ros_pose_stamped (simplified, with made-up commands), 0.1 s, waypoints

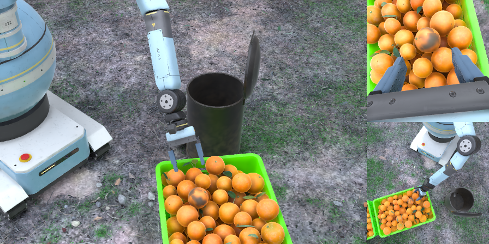R 857 185 351, 61 -30 -73, -64 -73 -23, 82. Camera 1530 -606 1435, -50 57 -65, 75 66 0
pose: {position: {x: 0.8572, y: 0.1855, z: 0.3513}, orientation: {x: 0.855, y: -0.365, z: 0.367, w: 0.021}}
gripper: {position: 0.0820}

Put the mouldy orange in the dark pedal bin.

pose: {position: {x: 0.8628, y: 0.1836, z: 0.3451}, orientation: {x: 0.855, y: -0.365, z: 0.367, w: 0.020}}
